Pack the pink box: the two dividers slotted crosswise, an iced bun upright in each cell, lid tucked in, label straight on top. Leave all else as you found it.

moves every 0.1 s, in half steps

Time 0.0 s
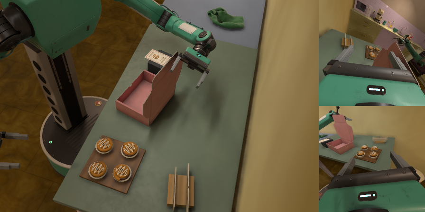C552 R395731372598517507510488401110e303745448 L536714446454515412413471540110e520737571

R499498501 L499498501
L503498506
L509498513
L520498528
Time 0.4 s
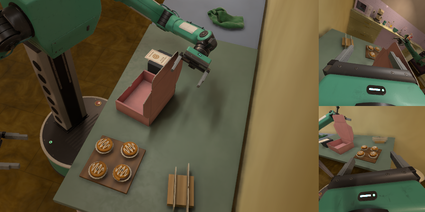C552 R395731371598517508510488401110e303745448 L538713447454515412413471541110e520736572

L534500542
L550500557
L560498570
L560498573
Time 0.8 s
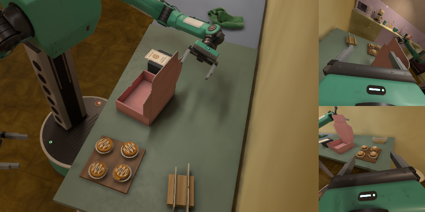C552 R395731371598517508510488401110e303745448 L548713459454515412413471540110e521734578

L548498567
L533498551
L519498535
L508498517
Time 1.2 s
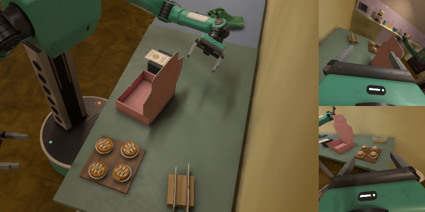C552 R395731372598517507510488401110e303745448 L555714469454515412413471540110e521732583

L501498507
hold
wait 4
L496498501
hold
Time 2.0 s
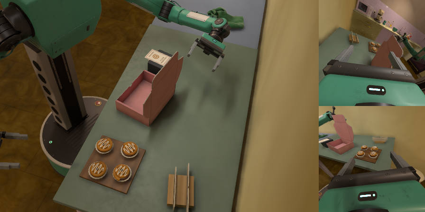C552 R395731371598517507510488401110e303745448 L555713469454515412413471541110e521731584

L497498503
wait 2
B500500502
B500500512
B500500530
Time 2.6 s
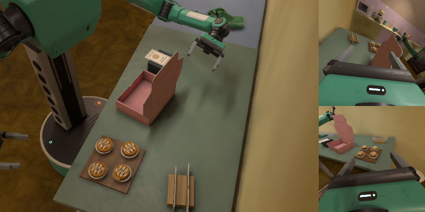C552 R397731371598517509511488401110e304745447 L555713471455515412413471540110e520731585

B500500548
B500500557
B500500556
B500500546
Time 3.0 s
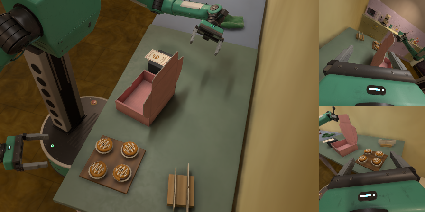C552 R418731374596517523525488404110e315745434 L560714496469515406408471526110e508731603

B500500529
hold
hold
hold
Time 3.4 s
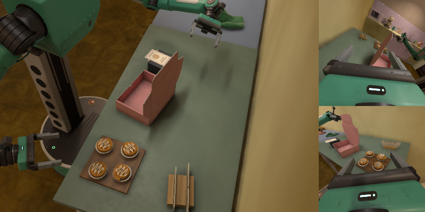C552 R425731375594517528530488405110e319745430 L561713504474515405407471521110e503731609

hold
hold
R507496499501502501500 L497498503501502499500
R520496495503506503491 L495500507506504495500
R540494487505514506500 L492502512510508490500
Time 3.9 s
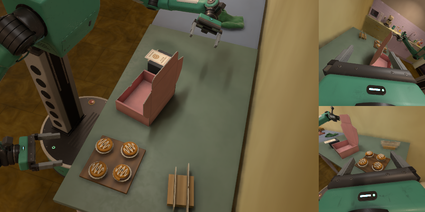C552 R427730374595518526528489405106e319745429 L560714504472517405407472522110e504731609

R559492484508520509485 L492502518515512486500
R577488477512526513500 L489504524518516481500
R590486474515530513490 L488506528521518478500
R594484472516532515500e524484417 L489506529525520477500
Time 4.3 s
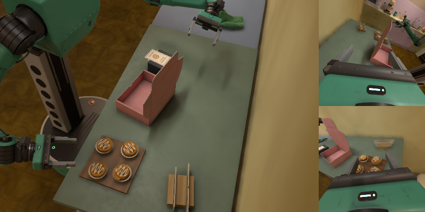C552 R443729370596525512512499401081e322743419 L559715509466532412406481529110e507725611

R596486474516532515490e537484411 L489504529525520477500
R597486472515534516500e554490409 L488504531525520477500
R596486474515534516491e580504415 L489506532525520477500
R593486474515534516500e602518427 L489506532525520477500
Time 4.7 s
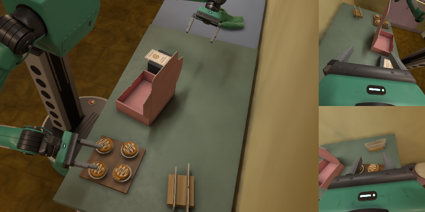C552 R463726364593536493488510401062e333742401 L557716515461553425409490540110e511717613

R592490472515534516492 L489506532525520477500
R587490474515534516500 L490504531522520477500
R584494476516534515493 L492504532522520477500
R580498480516534515500 L492504532525520477500
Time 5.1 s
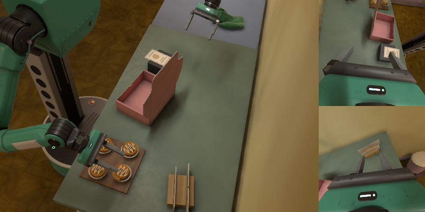C552 R482725359585548476464518409047e358747391 L555718521462571441414497551110e514712614

R578502485515532516495 L492502532525520477500
R574504486515532516500 L492502529521518481500
R571506489515534516496 L493502525518514484500
R568508494515534516500e620490495 L495500515512510489500
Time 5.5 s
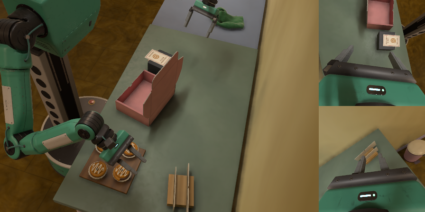C552 R499726356571560463441522422038e385748388 L554719527466584458421499561110e515707615

R567512498516532515500e604472480 L495498510507506493500e506484503
R561516498516532515500e588456468 Le504488504
R558518498515532516496e581448466
R555520501515532516500e579446473
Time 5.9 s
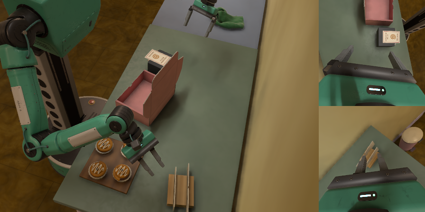C552 R513729355554572456422522441034e405740383 L554719528468586461423500563110e516704616

R552524506516532515500e579448479
R549526509516532515500e577448486
R548528510516532515500e577448492
R548528513516532515500e578446499
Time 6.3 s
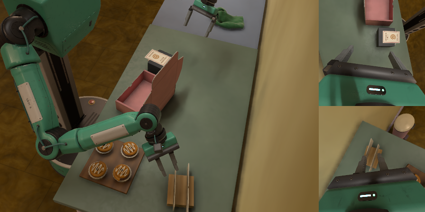C552 R524735357534582454409517463034e420729379 L554719528468586461423500563110e516704616

R545530513516532515500e579446503
R545528516516532515500e579444509
R545528516516532515500e582442514
R545528516516532515500e584438523
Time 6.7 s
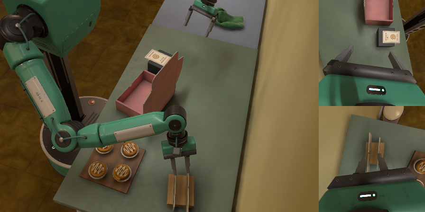C552 R534741360514590458401509487034e436718381 L554719528468586461423500563110e516705617

R543530514515530513500e582438530
R533538513512524510500e568446527
R522546509510518507500e549462523
R508542503506510503500e526480514
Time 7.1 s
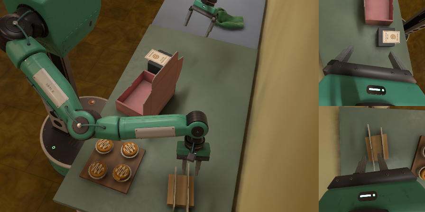C552 R542748363499593464400501505034e449707386 L554719528468586461423500563110e516705617

R500530500e514492506
R496514498
hold
hold
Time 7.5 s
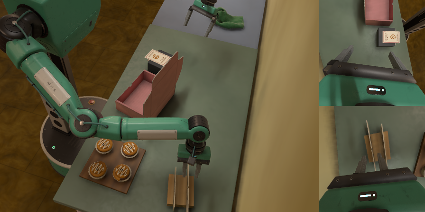C552 R543754363498594466400500507034e450707386 L554719528468586461423500563110e516704617

hold
hold
hold
R496496498
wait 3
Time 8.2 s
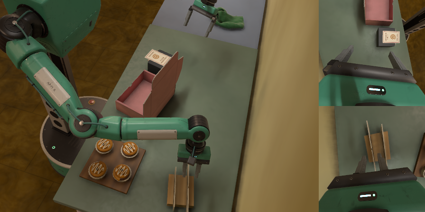C552 R542753363498594466400500507034e450707386 L554719528468586461423500563110e516705617

R496508498500500500497
R494520497e506498503
R495540494500500500493
R496552493500500500486
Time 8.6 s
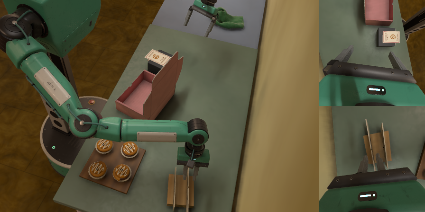C552 R542757362498594466400500507024e449707386 L554719528468586461423500563110e516704617

R494556497 L496498498
R496546498500498500497
R497534500
R497524500
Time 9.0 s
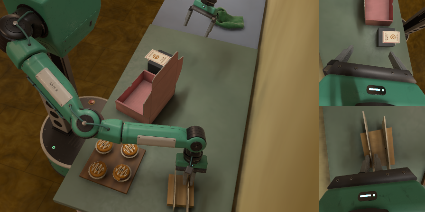C552 R542768362497594466400499507014e450710388 L554719528468586461423500563110e516705617

R497512500
hold
hold
R496498501500500500486
hold
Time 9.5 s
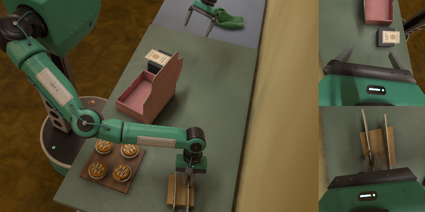C552 R542770362497594466400500507013e450711389 L554719528468586461423500563110e516705617

hold
hold
hold
hold
R497488500
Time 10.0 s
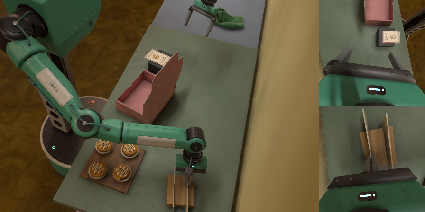C552 R542770362497594466400499507002e450711389 L554719528468586461423500563110e516705617

R497474500
R497454500
R494438503
R480426516501492499500
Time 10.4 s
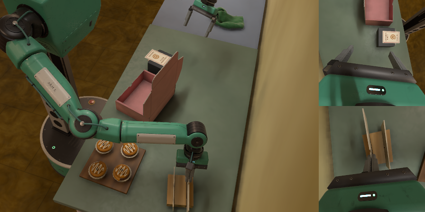C552 R542760363498594466400500506002e449709386 L554719528468586461423500563110e516705617

R462424530501484499500
R445430543500478500500e445488447
R434438556501472501500e441484445
R427440562501470501500
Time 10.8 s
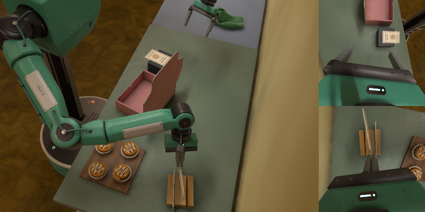C552 R530746372504594466401500488002e437706375 L553719528468586461423500563110e516705617

R425442564501468501500
R427440562501468501500e449472460
R427440562501470501500e453464461
R428440564501470501500e458456463
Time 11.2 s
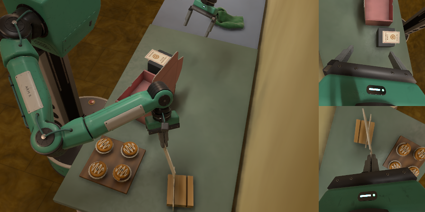C552 R517735383511594467405500469002e426702366 L554719528468586461423500563110e516704617

R427442565501468501500e460452466
R427438562501468501500e463438466
R427438562501470501500e466430469
R427440565503470503500e473436476
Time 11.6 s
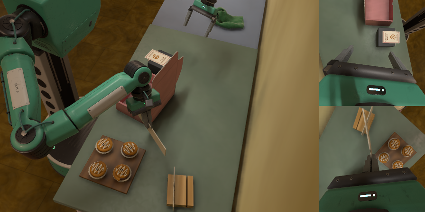C552 R501721397519594470415500447002e417690359 L553719528468586461423499563110e516705616

R428440567504468502500e471448481
R428442567503466500500e476446486
R430444568501464501500e481450488
R432448571501462501500e488464492
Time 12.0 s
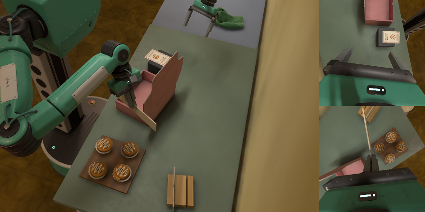C552 R486710411525594476431500428002e412678355 L553719528468586461423500563110e516705616

R437454570501462501500
R442462567500462500500
R451468565501460499500
R457474562503460500500
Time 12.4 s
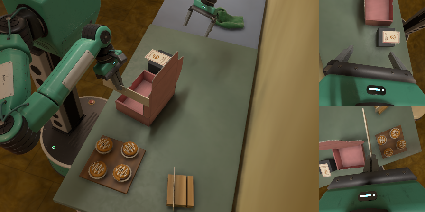C552 R475702424531594484454500411002e411674355 L553719528468586461423499563110e516704616

R462482559501460501500
R471490557500462500500
R477496554500462500500
R484504550501462501500
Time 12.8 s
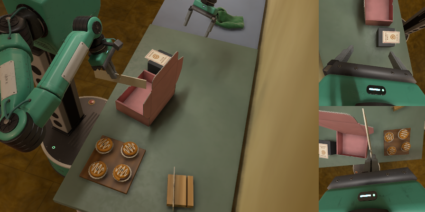C552 R469701435533594493480500402002e415673356 L554719528468586461423499563110e516704616

R490512548503462500500
R495520545501460499500e515512508
R501526543501460499500
R510534540500462500500
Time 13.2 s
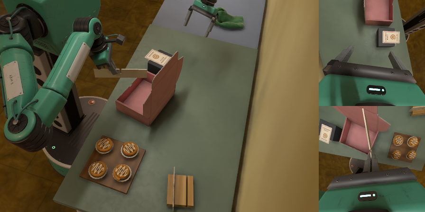C552 R469705443534594502504500400002e419676358 L553719528468586461423500563110e516704616

R517542536500462500500
R524550532499462499500
R529554531501462499500
R533560530501462499500e512558513
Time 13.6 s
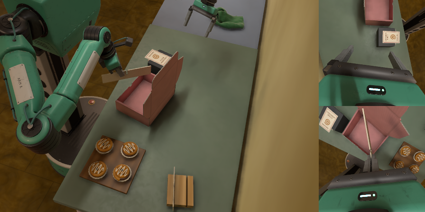C552 R474715451532594511532500405002e423684360 L554719528468586461423500563110e516704616

R536564527501462499500e512560519
R539566527500462497500e512550516
R539564527500462497500
R537566525500462500500
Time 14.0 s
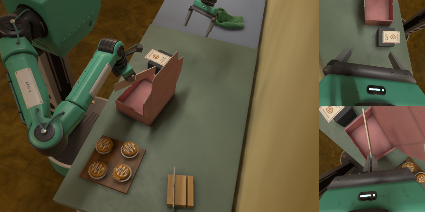C552 R483730458527594520559500419002e426694364 L554719528468586461423500563110e516705616

R537566525500462500500
R537564525501462499500
R536564524500464497500
R530556521500468497500
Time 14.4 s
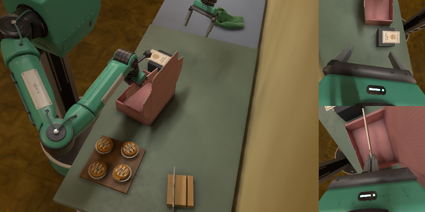C552 R491743462521594526577501436002e430701368 L554719528468586461423500563110e516705616

R525546518500474497500
R517530512500482500500
R510518507500488500500
R503506503
